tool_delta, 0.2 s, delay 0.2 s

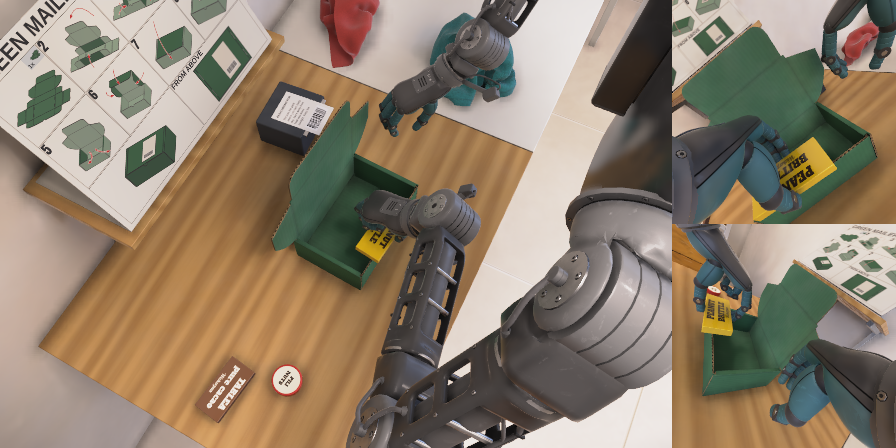R 98 1000 677, -14 99 -2, -95 -14 -27, 31, tips 15 24 124, 21 70 125, 4 70 125, -13 70 122. L 46 1019 472, -10 100 3, 81 9 -57, 45, tips 14 -9 124, 24 -70 125, 7 -69 125, -10 -43 56. Base. Camera 1138, -4 91 42, 100 4 0

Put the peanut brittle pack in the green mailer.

R500499500500500500499t500499500i500500500m500500500r500500500 L515443511498500506485t501486499i499506499m500507498r500501501 B500500500
